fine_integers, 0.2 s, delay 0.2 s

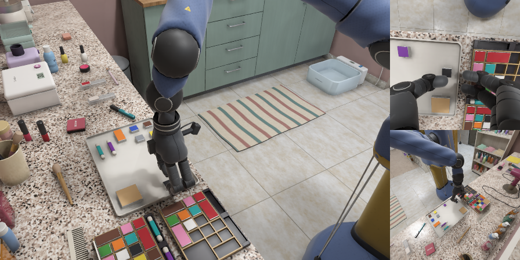R 638 -496 49, 0 0 -100, 25 97 0, 26, tips 0 -25 159, 15 23 160, -15 23 160. Base. Camera 966 -56 667, -53 -56 -64, -73 69 0
63764,-49584,4877,-3887,-31121,-36,2614,0,-2538,15915,1517,2350,15980,-1517,2302,15985,0,0,0

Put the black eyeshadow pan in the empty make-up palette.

63145,-51591,3533,-3901,-31175,19,2662,0,-2529,15917,1517,2364,15972,-1517,2314,15977,-1,1,-7
